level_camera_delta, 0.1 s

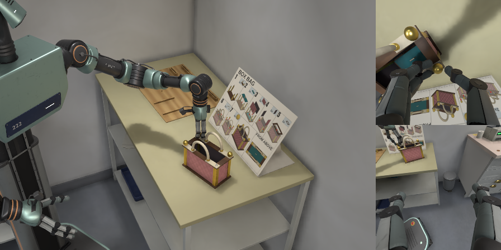R -362 1035 845, 81 50 29, 34 0 -94, 126, tips 0 -75 146, 12 74 147, -12 74 147. L 59 1111 1355, 0 100 0, -14 0 99, 24, tips 0 21 145, 12 -19 146, -12 -21 147. Base. Camera 1251, 1 62 78, 100 -1 0

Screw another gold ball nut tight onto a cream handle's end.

R500500500500500500500i500500500m500500500 L499500500500500500494t500496501i500504501m500506500 B500500500
